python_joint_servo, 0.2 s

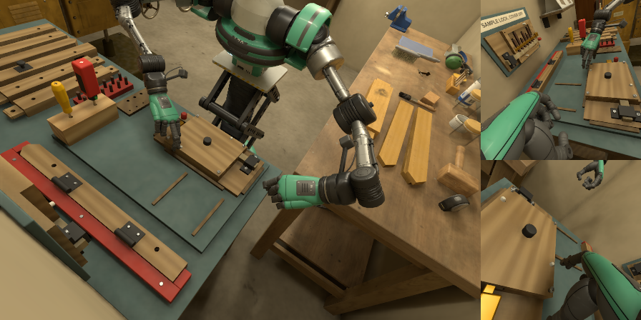R joints 81 42 -89 107 70 -41 -6, 490 4 883, 19 5 -98, 31 94 11, 96, tips 15 -12 123, 24 104 125, 7 106 125, -10 40 66, -22 39 59. L joints 64 59 -35 61 107 -99 -48, 504 403 989, -28 -23 -93, -57 82 -3, 12, tips 18 -28 107, 18 -66 108, 7 -44 74, -10 -40 66, -21 -39 59. Torso joints 250. Base. Camera 907 410 1515, -61 -20 -77, -54 82 21
right.servo_j([1.418, 0.730, -1.555, 1.867, 1.227, -0.707, -0.100])
right.gripper.move(0.096)
right.move_thumb(0.015, -0.012, 0.123)
right.move_index(0.024, 0.104, 0.125)
right.move_middle(0.007, 0.106, 0.125)
right.move_ring(-0.010, 0.040, 0.066)
right.move_little(-0.022, 0.039, 0.059)
left.servo_j([1.118, 1.029, -0.611, 1.062, 1.861, -1.730, -0.845])
left.gripper.move(0.012)
left.move_thumb(0.018, -0.028, 0.107)
left.move_index(0.018, -0.066, 0.108)
left.move_middle(0.007, -0.044, 0.074)
left.move_ring(-0.010, -0.040, 0.066)
left.move_little(-0.021, -0.039, 0.059)
torso.move(0.250)
base.move(0.000, 0.000, 0.000)

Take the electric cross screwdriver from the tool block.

right.servo_j([1.443, 0.741, -1.556, 1.887, 1.227, -0.722, -0.065])
right.gripper.move(0.088)
right.move_thumb(0.015, -0.001, 0.125)
right.move_index(0.024, 0.098, 0.126)
right.move_middle(0.007, 0.100, 0.125)
right.move_little(-0.021, 0.039, 0.059)
left.servo_j([1.114, 1.029, -0.612, 1.062, 1.862, -1.728, -0.848])
left.move_index(0.018, -0.065, 0.108)
left.move_little(-0.022, -0.039, 0.058)
torso.move(0.251)
